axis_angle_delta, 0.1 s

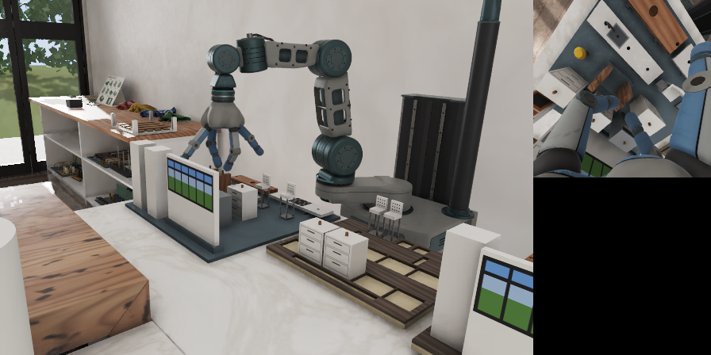R 515 -205 128, 0 0 -100, 1 100 0, 21, tips 0 -20 157, 124 0 138, 0 20 158, -124 0 138. Base. Camera 1131 688 404, -63 -73 -28, -76 65 3

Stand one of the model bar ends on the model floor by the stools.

position: -0.1 0.0 -1.6; rotation: -0.21 0.31 -0.93 0.1; gripper: 2.1; thumb: 0.0 0.0 0.0; index: 0.0 0.0 0.1; middle: 0.0 0.0 -0.1; ring: 0.0 0.0 0.0
base: 0.0 0.0 0.0
